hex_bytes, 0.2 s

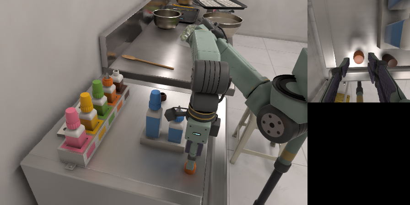R 126 479 423, 0 100 0, 29 0 96, 44. Base. Camera 538, 3 58 81, 100 -5 0

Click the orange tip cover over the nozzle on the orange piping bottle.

8017FF8D98008017E2A22800800800
